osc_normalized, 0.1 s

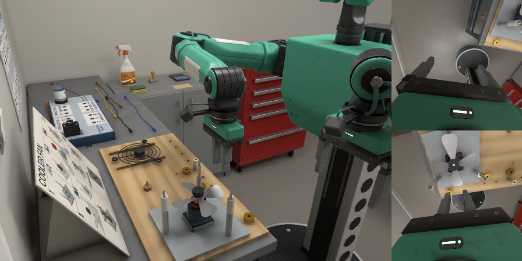R 546 93 188, 0 1 -100, 1 -100 -1, 32. L 436 355 264, 0 0 -100, 0 -100 0, 110. Base. Camera 903 650 605, -41 -80 -44, -89 45 1

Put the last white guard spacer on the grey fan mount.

[-0.028, -0.147, -0.003, 0.000, 0.000, 0.000, 0.42, 0.000, 0.000, 0.000, 0.000, 0.000, 0.000, -1.00, 0.000, 0.000, 0.000]
